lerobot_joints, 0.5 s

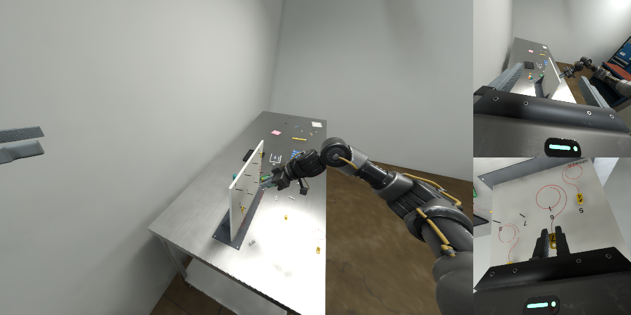R joints 64 47 -55 105 -66 -8 80, 590 -197 263, 37 58 -73, -84 55 1, 14. L joints 37 75 19 138 -52 17 -56, 414 289 607, 62 -77 -12, -77 -63 11, 110. Torso joints 870. Base. Camera 137 -13 733, 81 -12 -58, -15 -99 0
{"right_j1.pos": 64.0, "right_j2.pos": 46.8, "right_j3.pos": -54.6, "right_j4.pos": 104.8, "right_j5.pos": -65.9, "right_j6.pos": -7.8, "right_j7.pos": 79.8, "right_grip.pos": 13, "left_j1.pos": 37.0, "left_j2.pos": 75.4, "left_j3.pos": 18.9, "left_j4.pos": 137.9, "left_j5.pos": -51.8, "left_j6.pos": 16.5, "left_j7.pos": -56.2, "left_grip.pos": 100, "t1.pos": 870.3, "forward.pos": 0.0, "left.pos": 0.0, "turn_left.pos": 0.0}

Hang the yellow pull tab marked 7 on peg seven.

{"right_j1.pos": 59.5, "right_j2.pos": 42.0, "right_j3.pos": -58.0, "right_j4.pos": 80.6, "right_j5.pos": -57.3, "right_j6.pos": -2.7, "right_j7.pos": 57.8, "right_grip.pos": 0, "left_j1.pos": 36.9, "left_j2.pos": 75.3, "left_j3.pos": 19.1, "left_j4.pos": 137.8, "left_j5.pos": -51.9, "left_j6.pos": 16.6, "left_j7.pos": -56.4, "left_grip.pos": 100, "t1.pos": 870.4, "forward.pos": 0.0, "left.pos": 0.0, "turn_left.pos": 0.0}
